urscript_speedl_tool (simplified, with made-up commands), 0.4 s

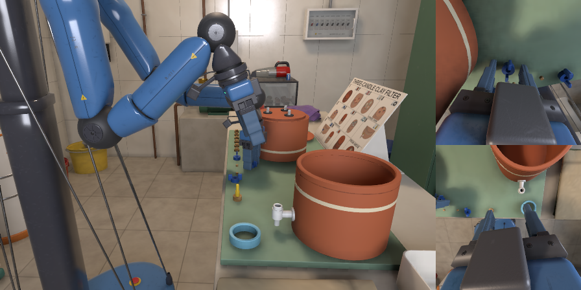R 75 196 627, 35 94 1, 13 -4 -99, 62. L 110 394 934, 0 100 0, -52 0 -85, 48. Base. Camera 1223, 0 33 94, 100 1 0

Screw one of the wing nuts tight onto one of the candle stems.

right: speedl(in_tool([0.000, 0.000, 0.000, 0.00, 0.00, 0.00]), a=5)
right: rq_move(88)
left: speedl(in_tool([0.000, 0.000, 0.001, 0.00, 0.00, 0.00]), a=5)
left: rq_move(199)
set_base([0.000, 0.000, 0.000])
